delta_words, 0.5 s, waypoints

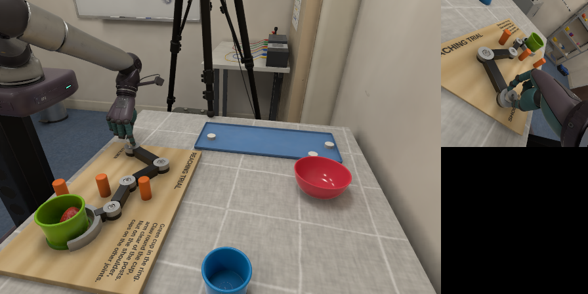R -282 430 745, -1 100 0, -8 0 -100, 5, tips 2 33 125, 29 62 125, 6 45 70, -10 41 63, -21 40 56. Base. Camera 498, 1 52 85, 100 -1 0

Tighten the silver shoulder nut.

R right 0 tipaway 0 close 5t515509496i489490496m500500499r500500500l500500500 B500500500
